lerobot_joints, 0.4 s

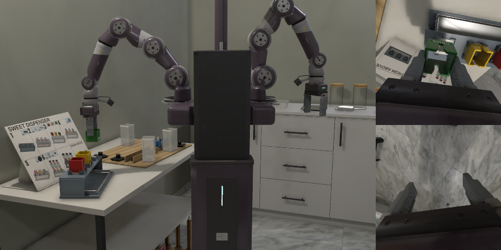R joints 91 -7 29 130 0 28 -25, 53 -417 299, 0 0 -100, 92 40 0, 94. L joints 91 36 11 108 1 25 -3, 53 569 211, 1 0 -100, -100 2 -1, 51. Torso joints 789. Base. Camera -1793 87 592, 98 3 -19, 3 -100 -1
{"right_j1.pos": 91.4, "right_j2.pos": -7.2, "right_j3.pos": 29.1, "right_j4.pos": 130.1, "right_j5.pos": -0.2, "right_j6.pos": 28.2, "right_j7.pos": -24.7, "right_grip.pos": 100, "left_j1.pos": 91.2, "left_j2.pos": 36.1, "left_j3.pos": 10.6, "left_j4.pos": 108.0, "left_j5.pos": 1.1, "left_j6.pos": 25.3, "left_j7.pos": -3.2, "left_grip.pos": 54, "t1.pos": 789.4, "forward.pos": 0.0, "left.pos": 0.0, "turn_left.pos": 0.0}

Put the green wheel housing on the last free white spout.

{"right_j1.pos": 91.4, "right_j2.pos": -7.1, "right_j3.pos": 29.1, "right_j4.pos": 130.0, "right_j5.pos": -0.2, "right_j6.pos": 28.1, "right_j7.pos": -24.7, "right_grip.pos": 100, "left_j1.pos": 93.9, "left_j2.pos": 44.1, "left_j3.pos": 12.0, "left_j4.pos": 101.8, "left_j5.pos": 0.4, "left_j6.pos": 21.8, "left_j7.pos": -3.9, "left_grip.pos": 44, "t1.pos": 789.4, "forward.pos": 0.0, "left.pos": 0.0, "turn_left.pos": 0.0}
